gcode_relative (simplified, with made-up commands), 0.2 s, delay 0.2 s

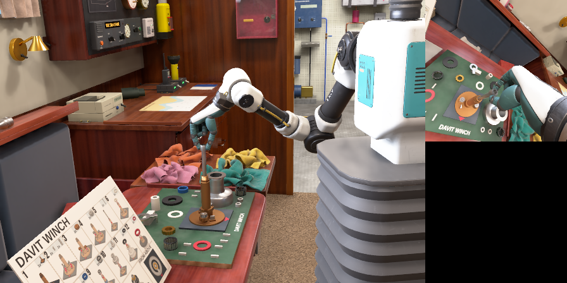R 427 -363 269, 3 0 -100, 92 -38 3, 5, tips 15 32 124, 16 59 125, 7 45 62, -11 43 56, -22 42 51. Base. Camera 478 971 677, -6 -96 -28, -100 7 -4

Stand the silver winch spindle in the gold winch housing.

G91 G1 X-0.2 Y0.0 Z-24.5 A0.0 B0.0 C0.0 S0.0
